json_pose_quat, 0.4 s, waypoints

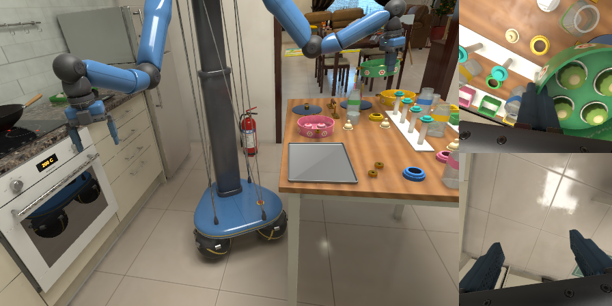R 491 -524 201, 0 0 -100, 0 100 0, 94. L 394 646 229, 5 8 -100, -98 21 -3, 4. Base. Camera 1304 -317 519, -85 21 -48, 29 95 -10
{"right": {"position": [0.491, -0.524, 0.201], "rotation": [0.000, 0.000, -1.000, 0.000], "gripper": 0.094}, "left": {"position": [0.394, 0.646, 0.229], "rotation": [0.044, -0.628, 0.777, 0.015], "gripper": 0.004}, "base": [0.000, 0.000, 0.000]}

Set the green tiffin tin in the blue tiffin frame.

{"right": {"position": [0.491, -0.525, 0.201]}, "left": {"position": [0.335, 0.687, 0.230], "rotation": [0.037, -0.799, 0.600, 0.010], "gripper": 0.000}}
